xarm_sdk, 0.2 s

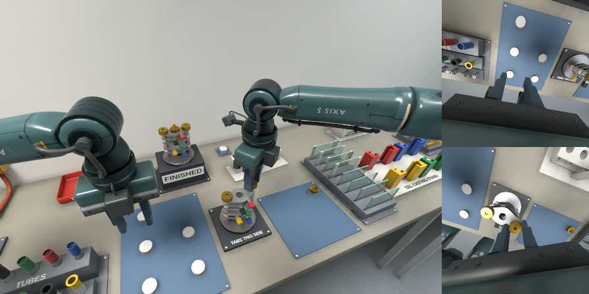R 463 -77 139, 0 0 -100, 82 -57 -1, 25. L 345 159 157, 1 -1 -100, 34 -94 1, 36. Base. Head 0 37. Camera 116 0 504, 80 0 -60, -1 -100 0
right.set_servo_cartesian([463.1, -76.6, 139.0, -179.6, 0.0, 55.4])
right.set_gripper_position(193)
left.set_servo_cartesian([344.6, 158.8, 157.3, 179.5, -0.3, 19.6])
left.set_gripper_position(280)
base.move(0.0, 0.0, 0.0)
head.move(-0.3, 37.0)

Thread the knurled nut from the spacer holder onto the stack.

right.set_servo_cartesian([463.1, -77.6, 138.0, -179.6, -0.1, 55.4])
right.set_gripper_position(162)
left.set_servo_cartesian([337.7, 171.7, 156.3, 179.9, -0.2, 20.4])
base.move(0.0, -0.2, 0.0)
